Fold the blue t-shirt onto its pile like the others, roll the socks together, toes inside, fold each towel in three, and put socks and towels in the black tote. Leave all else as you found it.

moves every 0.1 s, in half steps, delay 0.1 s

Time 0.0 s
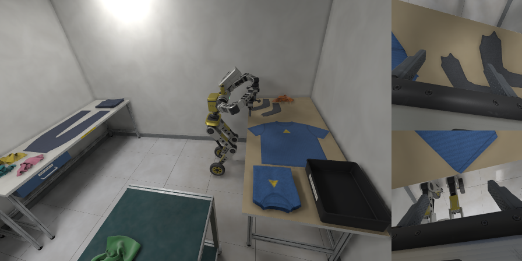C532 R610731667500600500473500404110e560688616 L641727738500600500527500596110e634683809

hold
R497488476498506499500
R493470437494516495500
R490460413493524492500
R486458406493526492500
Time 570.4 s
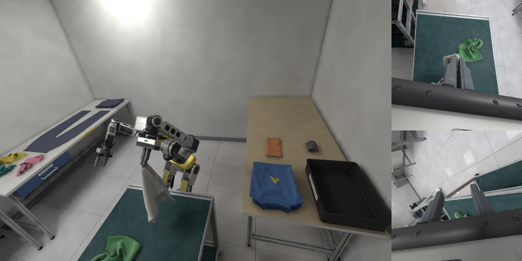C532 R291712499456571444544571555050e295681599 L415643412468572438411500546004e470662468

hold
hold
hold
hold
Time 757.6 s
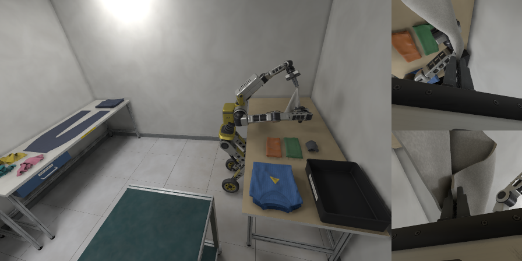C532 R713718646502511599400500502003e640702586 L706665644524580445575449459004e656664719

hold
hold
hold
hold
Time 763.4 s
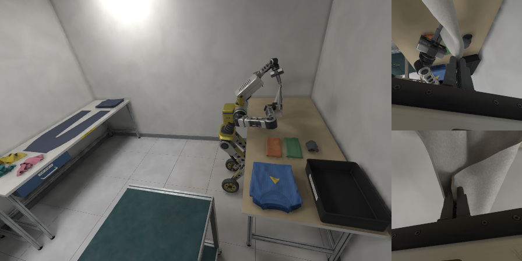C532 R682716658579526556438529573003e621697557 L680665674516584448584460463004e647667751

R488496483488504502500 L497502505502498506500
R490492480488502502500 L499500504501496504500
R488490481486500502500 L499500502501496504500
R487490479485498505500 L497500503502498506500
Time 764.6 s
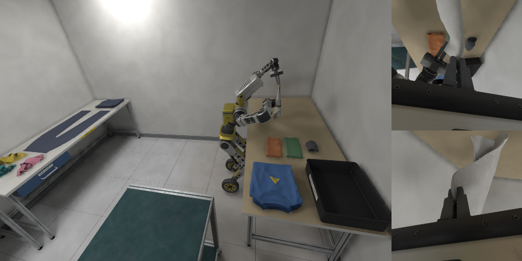C532 R674708645573549547432544559003e604677553 L678666676510586449590470467004e647667751

R486482475481492514500 L499506504502498506500
R486482475479492515500 L499506504502498506500
R488482474479494515500 L499508504501496504500
R489482476480494517500 L497508505501496504500
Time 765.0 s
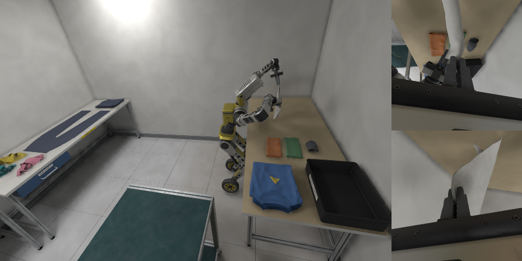C532 R671704639566562542425545549003e599674553 L678668676508586449591473468004e647668751

R487480479481494519500 L500508506501498504500
R488480481482496518500 L499510504501498504500
R490480480482496516500e503478518 L499512504501498504500
R490482480480496517500e505478522 L499512504501498504500
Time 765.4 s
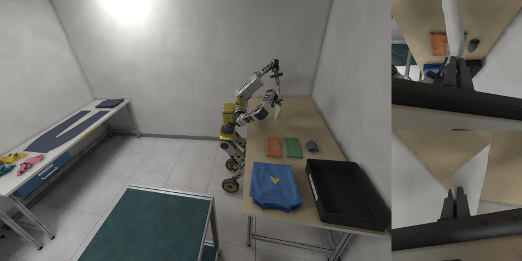C532 R668700635556575535418542540003e600672555 L677670677506586449592476470004e647669753

R490482482481496519500e509480522 L499514504501498504500
R491482484482498518500 L500514506503498503500
R491482486484500517500 L502514506503498503500
R491484486484500517500 L499516504503498503500
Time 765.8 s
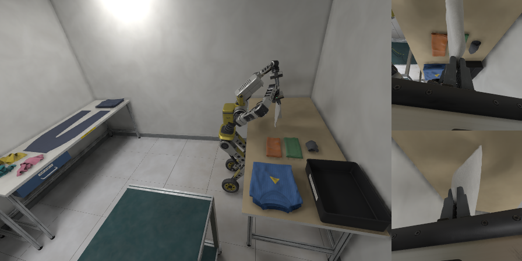C532 R666695631545586527412536532003e601667560 L677673677504586450593478471004e647670754

R494486487484500517500 L499516504501498504500
R496488489486500515500 L502516506501498504500
R496488489486502515500 L502516506
R496490489488502514500 L499514504502498501500
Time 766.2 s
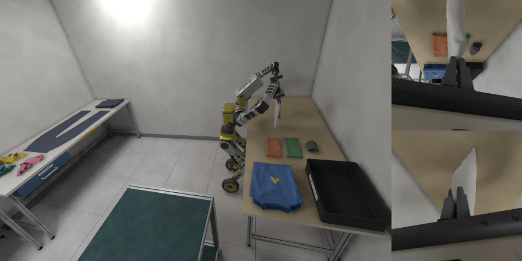C532 R664692630534592518408528528003e604664565 L677676677503586450594481472004e648672755

R495490491488502514500 L500512506502498501500
R496492493489502512500 L502512506
R498494494490502509500 L502512506502498501500
R498494492492502507500 L502510506
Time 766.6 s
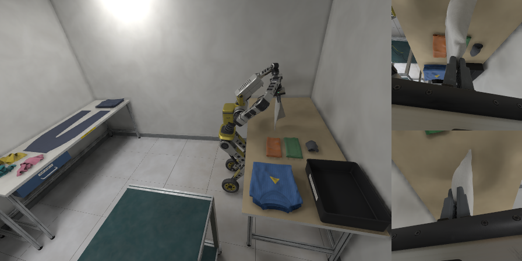C532 R663690629525596510406521526003e606661571 L677679677502586449594481472004e648673757

R498496492494502506500 L502510506502498501500
R500498494495502506500
L502504506
R501500496
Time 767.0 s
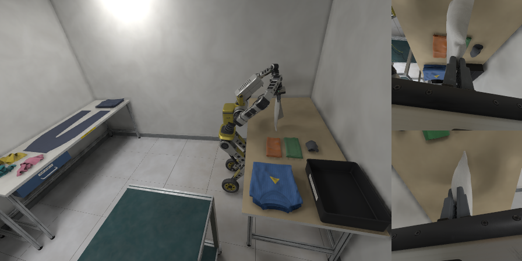C532 R663688628520598507405518526003e608660573 L676680677502586449595482473004e648674757

hold
hold
hold
hold
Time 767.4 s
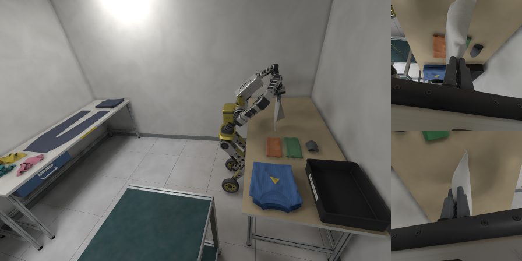C532 R663688628520598506405517526003e608660574 L676680677502586449595482473004e648674758

hold
hold
hold
hold
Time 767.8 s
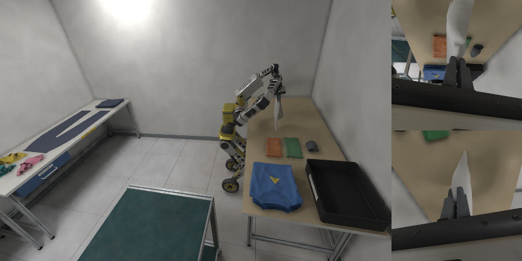C532 R663688628520598506405517526003e608660574 L676680677502586449595482473004e648674758

hold
hold
hold
hold
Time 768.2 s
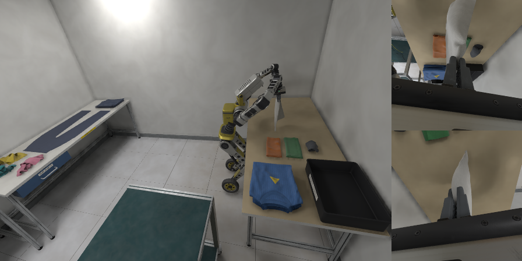C532 R663688628520598506405517526003e608660574 L676680677502586449595482473004e648674758

hold
hold
hold
hold
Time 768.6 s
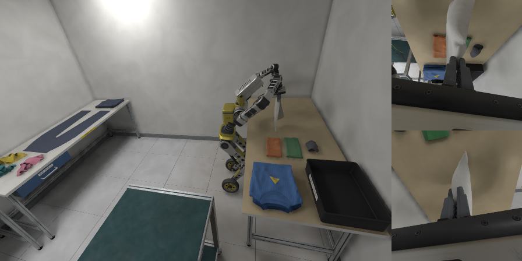C532 R663688628520598506405517526003e608660574 L676680677502586449595482473004e648674758

hold
hold
hold
hold
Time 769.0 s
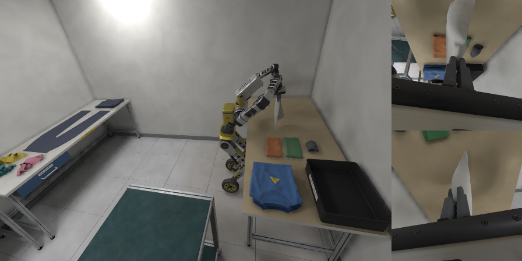C532 R663688628520598506405517526003e608660574 L676680677502586449595482473004e648674758

hold
hold
hold
hold
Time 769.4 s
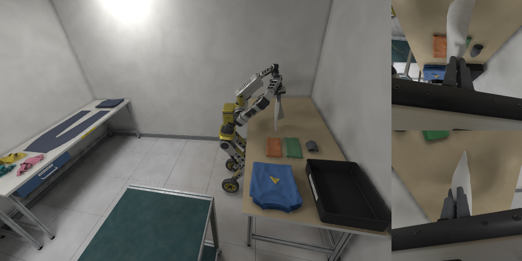C532 R663688628520598506405517526003e608660574 L676680677502586449595482473004e648674758

hold
hold
hold
R495504497 L494506506
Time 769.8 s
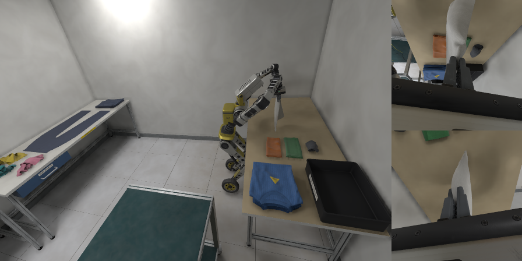C532 R663688628520598506405517526003e608660574 L676680677502586449595482473004e648674758

R489506499 L483510507
R485506500 L477510507
R485506500498502501500 L477510507
R485508500 L477512507
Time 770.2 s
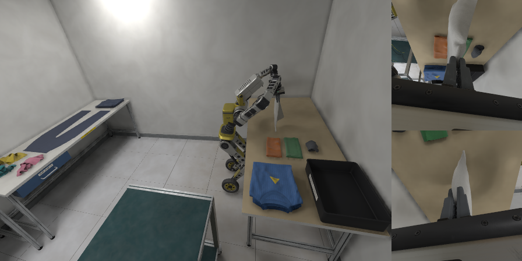C532 R661689629520598506405517526003e607660573 L673682678502586450595482473004e647675759

R486506502 L476512505502500501500
R486506502 L476510505
R486506502 L476510505
R486508502e488494495 L476510505
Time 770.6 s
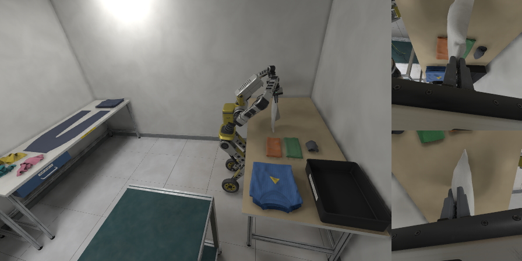C532 R657691630519598506405517526003e606660572 L668684678502587450595483473004e646676762

R486508502e489494497 L476512505
R489510504 L480516504
R490514503 L484520503
R492516502 L485522505
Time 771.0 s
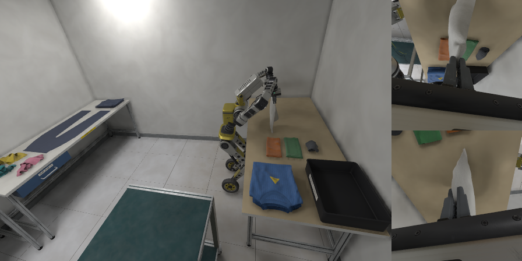C532 R654692630519598505405517526003e604659571 L664687679502587450595483473004e644678764

R492516502 L485522505
R492516502 L487520504
R492516500 L489520504
R498516499 L494522502
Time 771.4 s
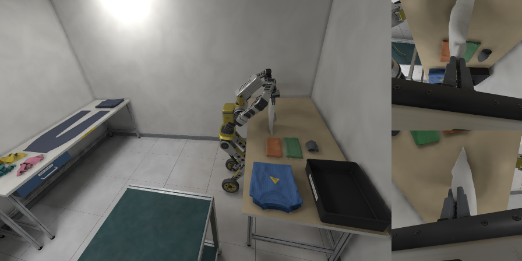C532 R652696631520598505405518526003e603660570 L660691680502587450595483473004e643680767

R506518498 L504524501
R510520497 L510524499
R511522496 L510522497
R515518495 L515518495
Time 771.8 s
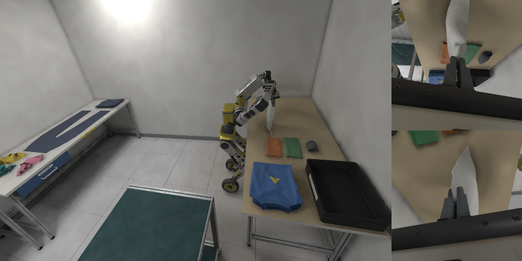C532 R653700631520598505405517527003e604661568 L661696680501587450595483473004e643683768

R521516494 L524516495
R525514492499500498500 L527516494501500498500
R524514490 L529514493
R522512491 L527514494e505498494
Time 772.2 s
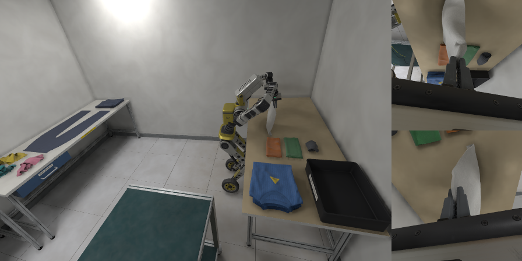C532 R657703630520598505405518527003e606663568 L665700678502587451595482473004e645684768

R525512492 L527514494
R525514492499500498500 L527514494499500498500
R525516492 L529514493
R527516492 L531518493
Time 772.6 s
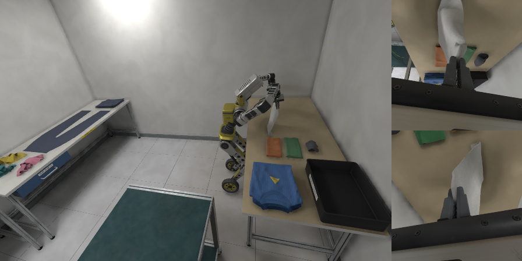C532 R663706628521598505405519527003e609665568 L671703677503587450594481473004e647684766

R531518491e512504505 L535520491
R534520489 L539522490
R534520489499500498500 L539520490499498498500
R533520490 L539520490
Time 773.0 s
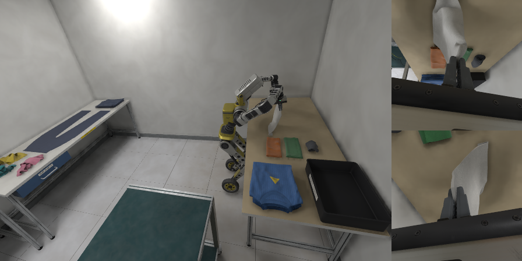C532 R669710626521598505405519526003e612667569 L678707675503587450594481472004e650685764

R533522490 L536522489
R533520490 L538522488
R532520488499500498500 L539522490
R533520490 L537520491499500498500
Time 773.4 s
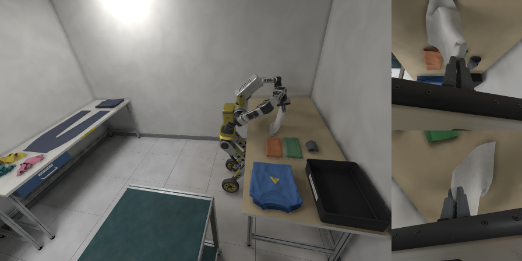C532 R676715624522597505406520526003e615669569 L687712672504586450594480473004e653686761

R534522489 L539520490
R536522489 L543524489
R540524488499500498500 L545526488501500498500
R542526487499500496500 L546526488
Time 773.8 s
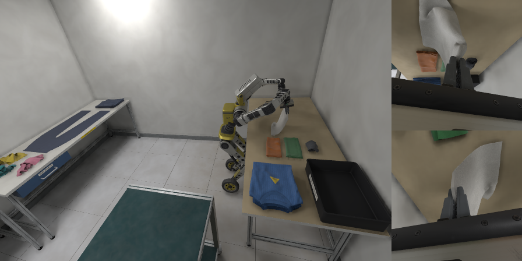C532 R684719622523597504406521526003e619673570 L695717670504586450594480473004e656687757

R540526488 L548526487499500496500
R540526486499500498500 L548526487e514504479
R542526487499500498500 L546526488
R542524487499500496500 L546526486501498496500
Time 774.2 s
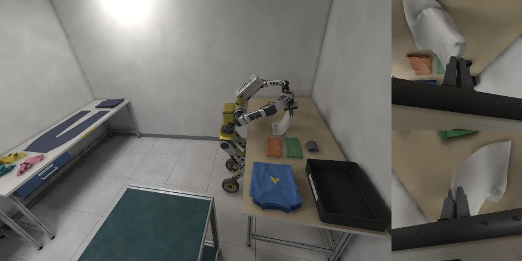C532 R693725619524597504406522526003e623677572 L705723667505586449594478473004e661689752

R542524487 L548526487
R540524486499500496500 L545524488499500496500
R540522486498500494500 L543524489499500496500
R538522488498500494500 L543522489498498494500
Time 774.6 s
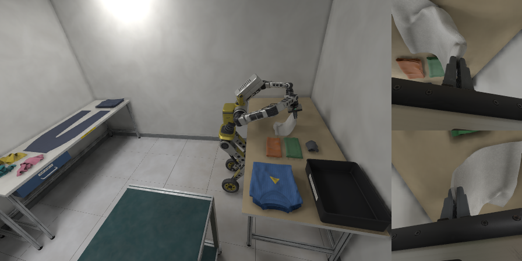C532 R702730617526596503407524526003e628681574 L715728664507586449593476473004e665691746

R538520488498500494500 L543522489498498494500
R540520488e514512517 L543522489500500494500
R538522488499500496500 L543522489500500494500
R538522488498500494500 L543522489498500494500
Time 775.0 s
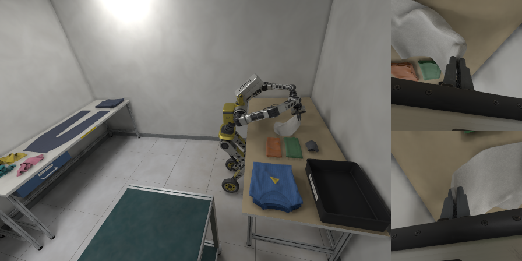C532 R710735614529596503407528526003e631684577 L724733662510585448592473473004e668694741

R538520486498500492500 L541522490498498494500
R534518489498500492500 L537520491498498492500
R531516491498500492500 L533520492500500492500
R529518491498500492500 L531518493499500490500
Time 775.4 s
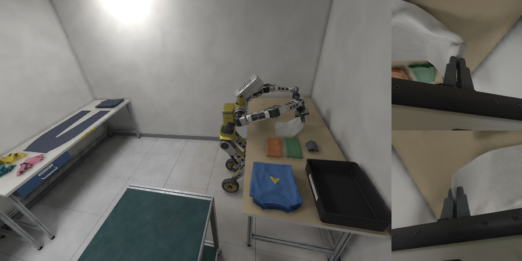C532 R718740612533594502409532526003e635688581 L733738659513584447591469474004e671698735

R530518489497502490500 L531520491497498490500
R528518489497500490500 L529518493498498492500
R527514492498500492500 L528516496498500492500
R517508495 L518510497
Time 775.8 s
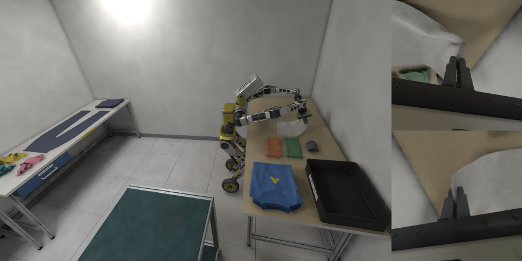C532 R724744610538592500411537525003e637692583 L739742658518582446590464474004e672701731

L508504500
R499498498499500498500
hold
hold
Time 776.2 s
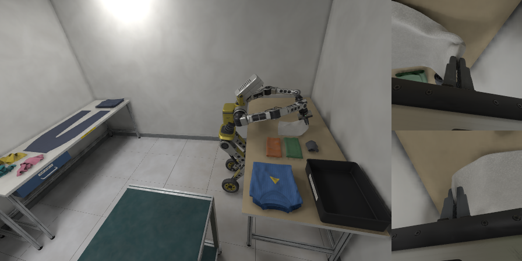C532 R726745610540592499411539525003e637693584 L742744657519581445589462475004e673702730

hold
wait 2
R501510498499500496500 L502510499501500498500
R501522498 L505522496501500496500
R501528498499500496500 L507528496500500494500
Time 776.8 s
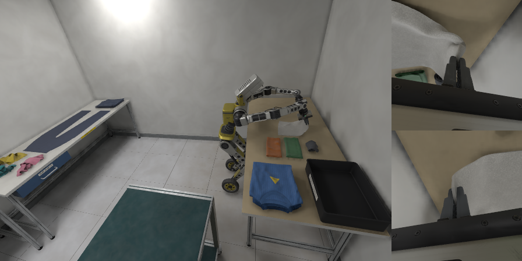C532 R726746610541591499412540525003e637693583 L742744657520581445589461474004e673702729

R501526498498500494500 L507528496498498494500
R499526498498500494500 L505528496498498494500
R499528498498500494500 L503526497498500494500
R492520500498500494500 L494518500500500494500
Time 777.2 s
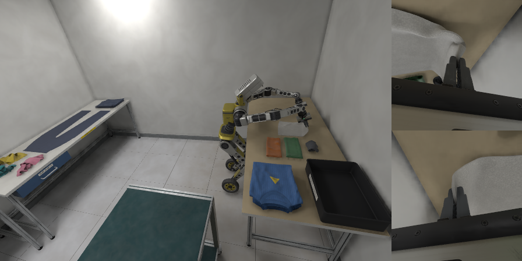C532 R727752609544590498413543524003e637695581 L743750656523580444587458475004e673705730

R480512504498500494500 L483512505500500494500
R476506505498500494500 L477506507498500492500
R477508507498500494500 L478508509498500492500
R477508507498500494500 L478508509498500494500
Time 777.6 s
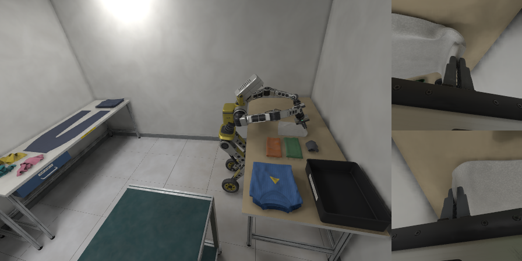C532 R723755610547588497415546524003e635694578 L740753656526578444585454475004e672706735

R475508506498500494500 L475508508498500494500
R475512508500500494500 L475510508498500494500
R477514507498500494500e489486491 L475516508498500494500
R477516507498500492500e492486494 L473518508498500494500e489492526
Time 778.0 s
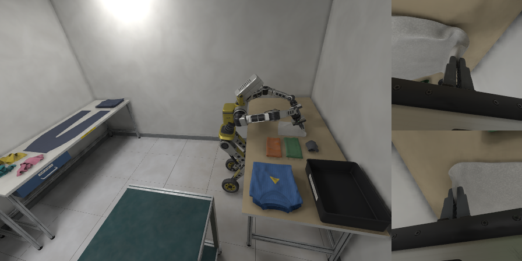C532 R718758612551586496417550523003e633692574 L735756658530576442583450476004e670705742

R477516507498500492500e492490494 L473518508498500494500
R477516507498500494500 L474516510498500492500
R479518506498500494500 L476518510498500494500
R481518506498500494500 L478520509498500494500
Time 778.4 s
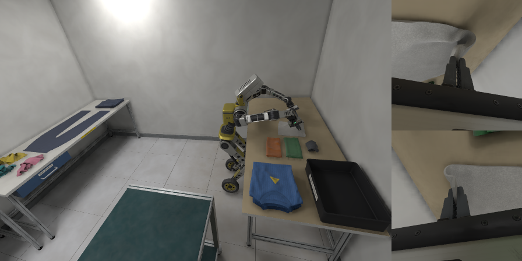C532 R713761613555583495419555523003e631690573 L729759659533574441581446477004e667705747

R482520503498500494500 L479520506500500494500
R485520505498500494500 L481522506
R485520505498500494500 L483520507499500496500
R485520505498500494500 L481522508498500494500
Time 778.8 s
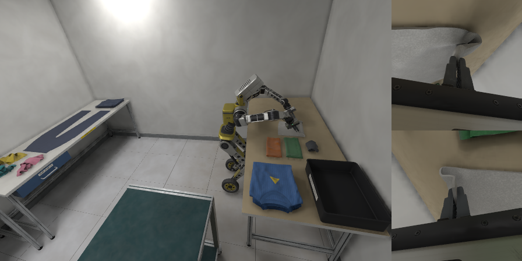C532 R710765614559581494422558522003e630690572 L724764661536572441579443477004e666705751

R487518504498500494500 L481522508498500494500
R490514503498500494500 L487518506
R492512502 L490516503499500498500
R494512502499500496500 L492514502
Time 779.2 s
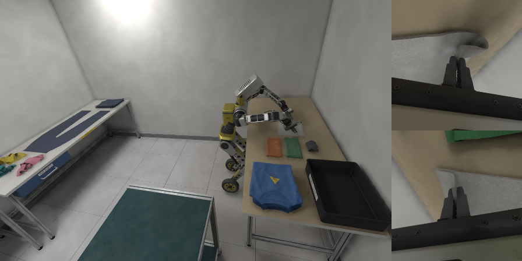C532 R707769615562578493424562521003e631692571 L721768662537571440577440478004e664706753

R496512499499500496500 L492512502501500498500
R496512499499500496500 L493512504
R494510502499500496500 L495512504499500498500e499498502
R496506501 L497508503
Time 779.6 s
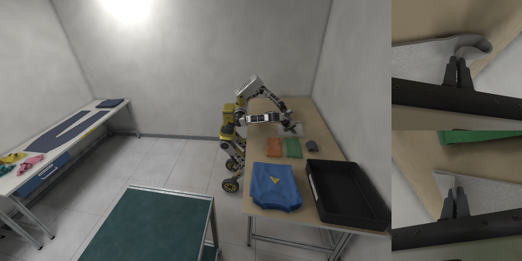C532 R706772615564577493426564521003e631693571 L719771663538570440576439478004e664707754

hold
L500502500
hold
L500502500500498500522
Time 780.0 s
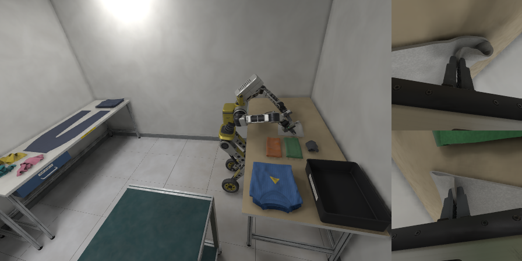C532 R705772616564576493426564521003e631694571 L718772663539570440576439478004e664707754

L501500502
L501496502501500502500
L501498502
L502496501501500504500
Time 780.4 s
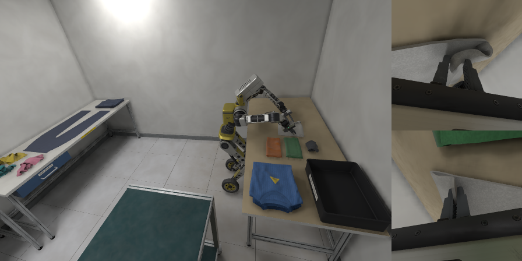C532 R705772616564576493426564521003e631694571 L718772663538570440577440478026e664707754

L501496502
L501496502501500502500
L501498502
hold
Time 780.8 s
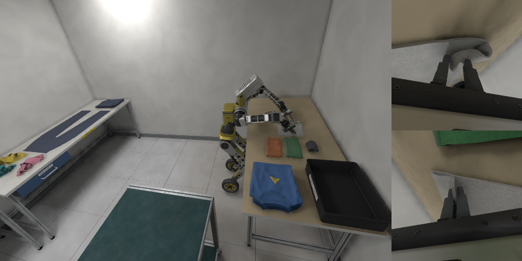C532 R705772616564576493426564521003e631694571 L719771664537571440578441478026e664706754

hold
L499490502501500502500
L497480505501500504500
L497476505501500504500
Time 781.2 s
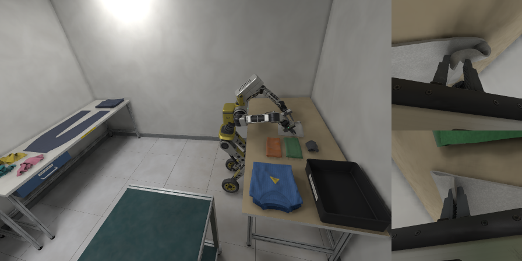C532 R705772616564576493426564521003e631694571 L718770664536572441578442478026e664706755

L499476502504500505500
L501480498506498505500
L504484493509496503500
L505486490511494503500
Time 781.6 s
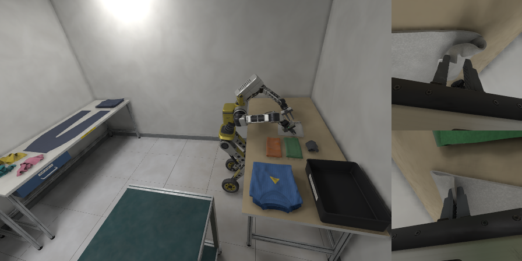C532 R705772616564576493426564521003e631694571 L718765664535575443581445477026e663704755

L507484489511492503500
L507484489511492503500
L507486488513494502500
L505494484516494504500
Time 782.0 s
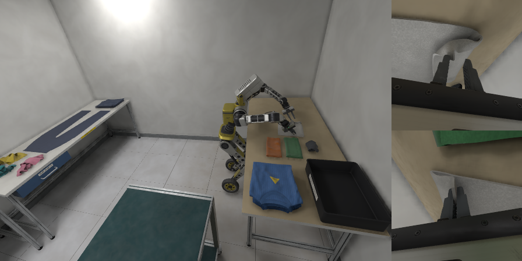C532 R705772616564576493426564521003e631694571 L720762662536580452583449477026e665699750

L506500479516492505500
L508504477518492505500
L508504477518492503500
L506506477518492503500e512482442
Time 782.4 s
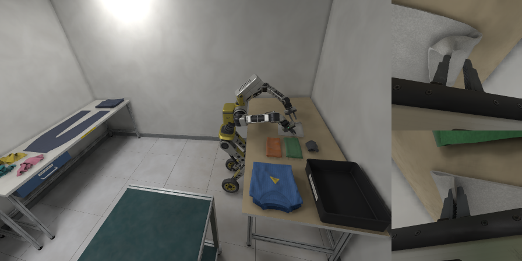C532 R705772616564576493426564521003e631694571 L721762657535587465586455475026e669696740

L506504479518492505500
L506504477518492505500
L504504480516494504500
L502504487509496501500
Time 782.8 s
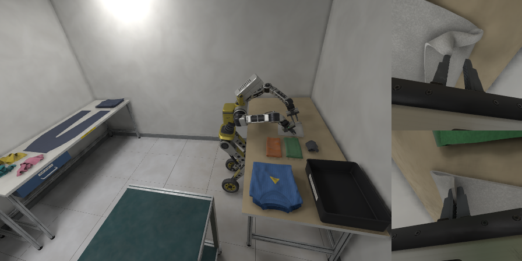C532 R705772616564576493426564521003e631694571 L723763653534592478589461475026e671693727

hold
hold
hold
L499490498499500504500
L497482497500502508500
